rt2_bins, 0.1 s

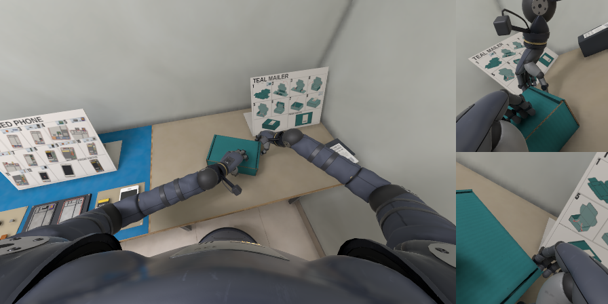R 556 -150 877, -5 20 -98, 97 25 0, 52, tips 15 13 124, 21 80 125, 4 80 125, -12 81 122, -27 82 109. L 439 -51 894, 24 -32 -92, -78 49 -38, 62, tips 15 -9 125, 21 -85 126, 4 -89 125, -12 -86 122, -27 -87 109. Base. Head 1 57. Camera 119 2 1509, 54 1 -84, 2 -100 0

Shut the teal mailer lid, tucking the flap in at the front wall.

0 128 128 128 128 128 128 118 128 128 128 128 128 128 128 128 128 128 128 128 128 128 128 128 128 128 128 128 128 99 128 128 128 128 128 128 128 129 128 128 128 128 128 128 128 128 128 128 128 128
